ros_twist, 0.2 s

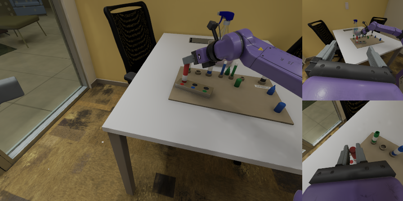R 641 -344 861, 81 23 -54, 27 -96 0, 22. L 378 139 1024, 57 -82 -8, -81 -55 -20, 94. Base. Camera 131 -25 1126, 73 -22 -65, -29 -96 0

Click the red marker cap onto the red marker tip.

right_twist: {linear: {x: 0.001, y: -0.001, z: 0.027}, angular: {x: 0.00, y: 0.00, z: 0.00}}
right_gripper: {position: 0.000}
left_twist: {linear: {x: 0.000, y: 0.000, z: 0.000}, angular: {x: 0.00, y: 0.00, z: 0.00}}
left_gripper: {position: 0.094}
cmd_vel: {linear: {x: 0.000, y: 0.000}, angular: {z: 0.00}}
